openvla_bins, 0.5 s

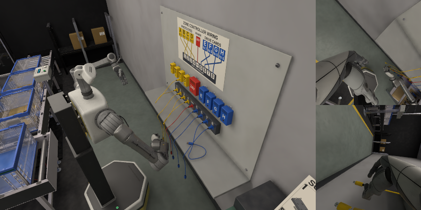R 25 310 1808, 61 4 79, -72 -39 58, 10, tips 17 32 122, 18 70 123, 6 47 80, -11 43 71. L -314 -234 1790, 37 80 -48, -22 -42 -88, 104, tips 9 10 133, 25 -112 135, 6 -113 135, -11 -113 131. Base. Camera 1856, -10 -79 -60

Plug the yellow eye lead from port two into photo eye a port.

142 135 151 129 128 126 25 128 128 128 128 128 128 128 128 128 128 128 128 128 128 128 128 128 128 255 128 128 128 128 128 128 128 128 128 128 128 128 128 128 128
